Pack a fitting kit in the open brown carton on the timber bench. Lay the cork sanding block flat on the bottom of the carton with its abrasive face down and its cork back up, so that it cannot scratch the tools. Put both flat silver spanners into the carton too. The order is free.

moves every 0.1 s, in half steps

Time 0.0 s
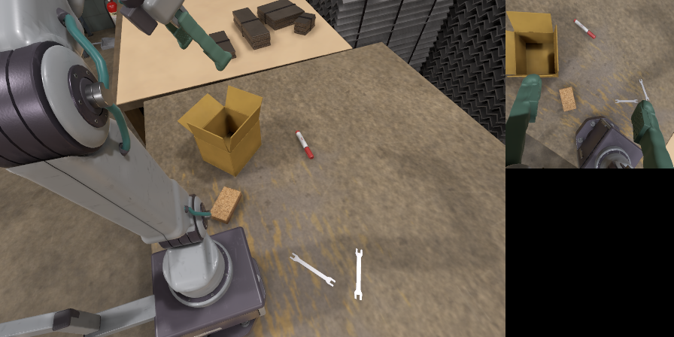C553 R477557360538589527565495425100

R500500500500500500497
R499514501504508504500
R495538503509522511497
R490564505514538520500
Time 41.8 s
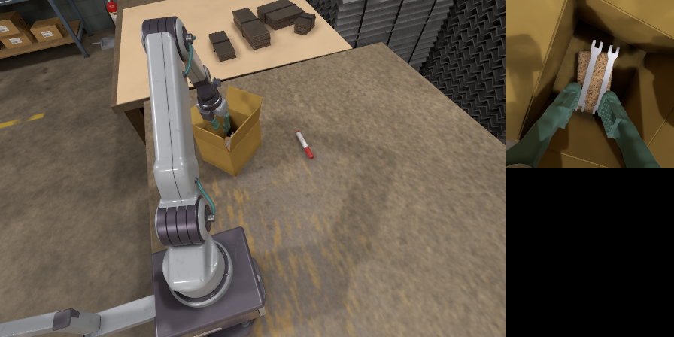C553 R463649411506599516591501459022

R501384487517498505539
R500386482524498506500
R499392480527498506540
R499412483524498503540
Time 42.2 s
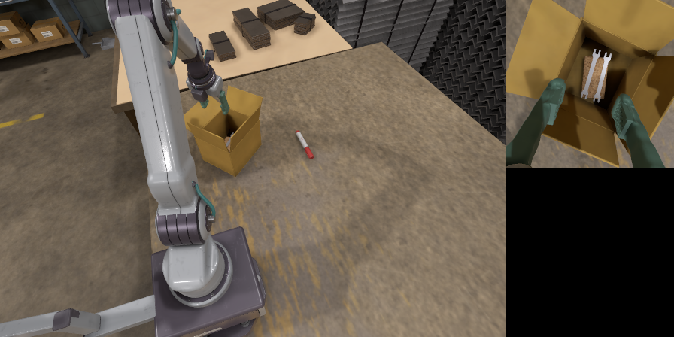C553 R463623408502595533592511461065

R501436487518500500535
R501468493510500501500
R500490500
hold
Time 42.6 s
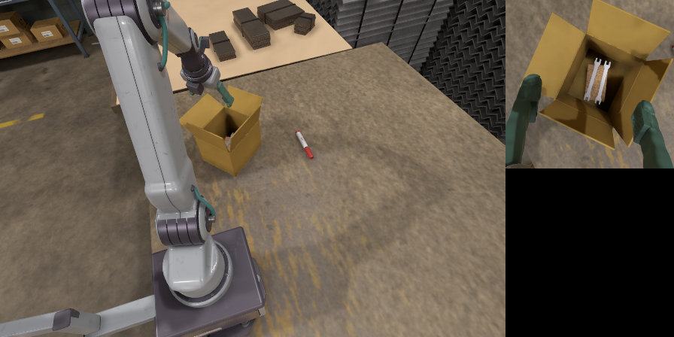C553 R463615406501591541592515463100

hold
hold
hold
hold
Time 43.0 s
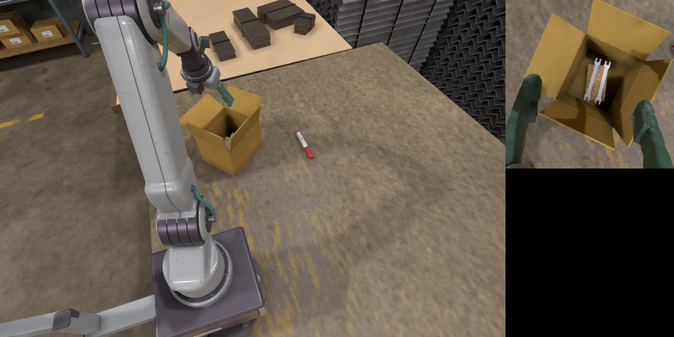C553 R463615406501591541592515463100

hold
hold
hold
hold
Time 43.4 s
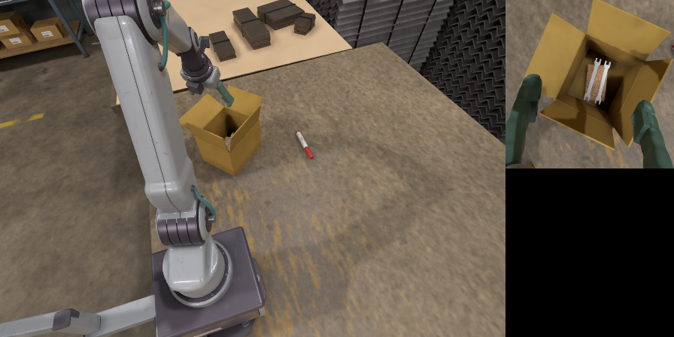C553 R463615406501591541592515463100

done
